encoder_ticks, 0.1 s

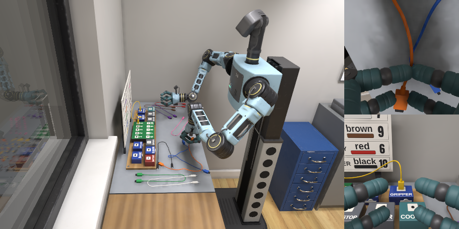R joints 67 77 -125 114 -61 -65 -130, 494 -352 133, 100 -2 -6, -2 -100 2, 25, tips 19 -21 109, 19 21 109, -19 21 109, -19 -21 109. L joints 40 22 -76 112 -136 98 64, 317 17 32, 0 0 -100, 96 -27 0, 0, tips 19 16 107, 19 3 106, -19 -13 109, -19 14 109. Torso joints 739. Base. Camera 524 1174 854, -7 -87 -48, -100 6 4
2815,2921,630,3346,1357,1307,564,25,19,-21,109,19,21,109,-19,21,109,-19,-21,109,2499,2303,1181,3324,500,3164,2781,0,19,16,107,19,3,106,-19,-13,109,-19,14,109,739,0,0,2048

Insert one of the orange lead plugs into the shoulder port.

2814,2920,630,3346,1357,1307,564,26,19,-21,109,19,21,109,-19,22,109,-19,-22,109,2503,2303,1185,3329,506,3172,2783,0,19,10,104,19,10,100,-19,0,100,-19,0,100,739,0,0,2048
